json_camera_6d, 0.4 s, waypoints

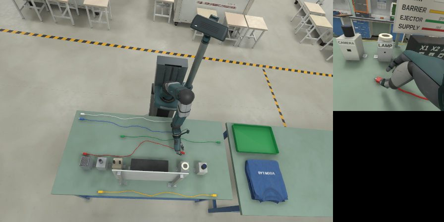R 123 326 1452, 40 64 66, -38 77 -51, 17, tips 15 25 125, 15 69 126, 6 44 75. Base. Camera 2248, 14 -50 -85
{"arm": {"position": [0.123, 0.326, 1.452], "rotation": [0.833, 0.047, -0.552, -0.384, 0.767, -0.514], "gripper": 0.017, "thumb": [0.015, 0.025, 0.125], "index": [0.015, 0.069, 0.126], "middle": [0.006, 0.044, 0.075]}, "base": [0.000, 0.000, 0.000]}

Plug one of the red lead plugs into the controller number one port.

{"arm": {"position": [0.129, 0.338, 1.479], "rotation": [0.809, 0.023, -0.587, -0.394, 0.763, -0.512], "gripper": 0.017, "thumb": [0.015, 0.025, 0.125], "index": [0.015, 0.070, 0.126], "middle": [0.006, 0.043, 0.074]}, "base": [0.000, 0.000, 0.000]}
